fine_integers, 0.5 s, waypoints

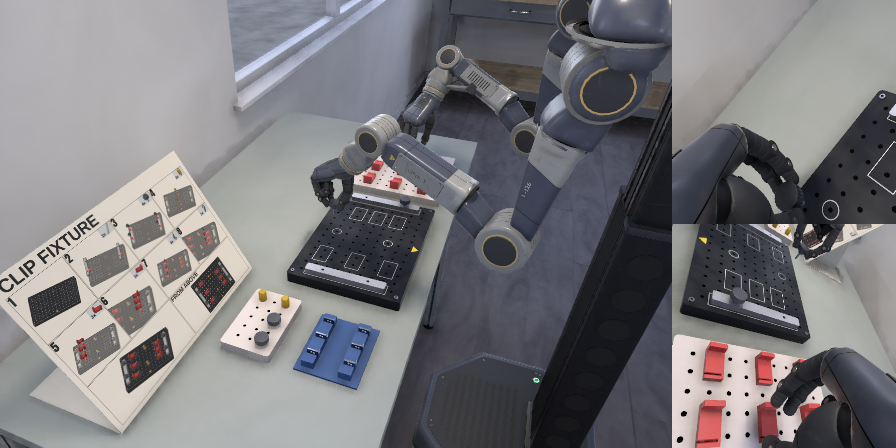R 407 -265 82, 0 0 -100, 50 87 0, 25, tips 15 27 124, 24 66 125, 7 67 125, -10 40 66, -22 39 60. L 516 91 90, 0 0 -100, -94 33 0, 18, tips 14 -30 124, 24 -63 125, 6 -63 125, -10 -42 56, -22 -41 51. Base. Camera 196 962 709, 28 -76 -59, -94 -35 1
40691,-26514,8189,-8132,-30333,-22,2478,1509,2689,12411,2374,6638,12508,685,6696,12493,-999,3999,6594,-2161,3866,5973,51640,9118,9039,-18188,25549,1,1758,1428,-3040,12404,2429,-6300,12524,635,-6296,12495,-1033,-4207,5615,-2176,-4124,5081,0,0,0

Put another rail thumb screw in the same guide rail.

40699,-26530,8176,-8132,-30331,-23,2510,1496,2706,12409,2376,6644,12585,682,6636,12498,-1003,3991,6596,-2138,3865,5972,49288,-4866,8398,-12219,28907,-53,253,1597,-5050,11710,2202,-5249,12147,590,-5233,12033,-1054,-4229,5590,-2136,-4123,5074,5,2,1
